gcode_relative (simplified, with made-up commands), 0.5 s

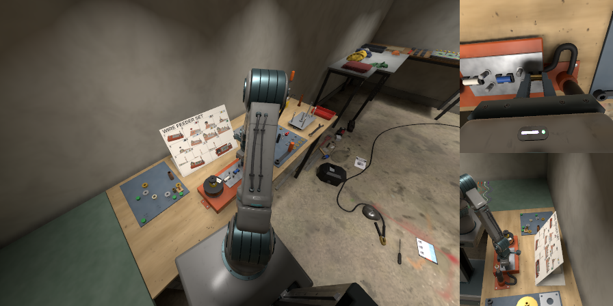R 417 -267 75, 0 1 -100, 19 -98 -1, 23. Base. Camera -9 107 765, 57 -36 -73, -54 -84 0

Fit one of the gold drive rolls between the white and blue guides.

G91 G1 X2.2 Y6.4 Z18.1 A0.0 B0.0 C0.0 S37.7
